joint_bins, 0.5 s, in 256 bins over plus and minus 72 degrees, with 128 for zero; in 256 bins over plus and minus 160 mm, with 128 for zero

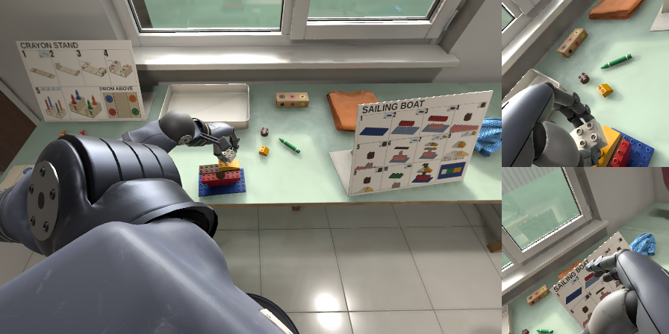R joints 47 26 -18 126 -124 83 -102, 500 -46 1236, 4 85 -53, 100 -2 3, 96, tips 15 -12 123, 21 106 124, 4 106 125, -13 107 122, -28 104 102. L joints -46 41 34 133 38 -59 32, 336 426 909, 8 -10 -99, -94 -33 -4, 26, tips 14 -28 124, 24 -68 125, 6 -69 125, -10 -43 56, -22 -42 51. Torso joints 753. Base. Head 49 54. Camera 98 55 1454, 38 44 -81, 75 -66 0

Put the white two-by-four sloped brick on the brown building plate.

128 128 128 128 128 128 128 255 128 128 128 128 128 128 128 128 128 128 128 128 128 128 128 136 106 124 134 93 102 164 28 128 128 128 128 128 128 128 128 128 128 128 128 128 128 128 128 128 128 128 128 128
